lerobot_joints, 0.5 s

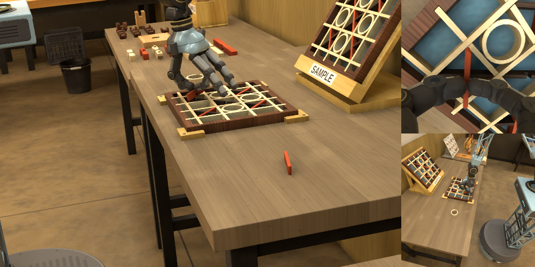R joints 19 42 5 126 -26 7 60, 580 -135 51, 10 -2 -99, 64 -76 8, 0, tips 0 -14 158, 30 108 169, 0 9 160, -30 109 169. Torso joints 623. Camera 142 -1736 508, 25 91 -34, 95 -30 -9
{"j1.pos": 19.4, "j2.pos": 41.8, "j3.pos": 5.4, "j4.pos": 125.6, "j5.pos": -26.3, "j6.pos": 7.2, "j7.pos": 60.0, "grip.pos": 0, "thumb_x.pos": 0.0, "thumb_y.pos": -14.0, "thumb_z.pos": 158.3, "index_x.pos": 30.3, "index_y.pos": 108.4, "index_z.pos": 169.1, "middle_x.pos": 0.0, "middle_y.pos": 9.0, "middle_z.pos": 160.4, "ring_x.pos": -30.3, "ring_y.pos": 108.5, "ring_z.pos": 169.1, "t1.pos": 622.7}

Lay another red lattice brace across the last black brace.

{"j1.pos": 19.3, "j2.pos": 42.4, "j3.pos": 5.1, "j4.pos": 125.5, "j5.pos": -26.4, "j6.pos": 6.8, "j7.pos": 59.9, "grip.pos": 0, "thumb_x.pos": 0.0, "thumb_y.pos": -11.6, "thumb_z.pos": 156.7, "index_x.pos": 30.3, "index_y.pos": 108.0, "index_z.pos": 169.3, "middle_x.pos": 0.0, "middle_y.pos": 5.5, "middle_z.pos": 158.2, "ring_x.pos": -30.3, "ring_y.pos": 108.1, "ring_z.pos": 169.3, "t1.pos": 622.7}
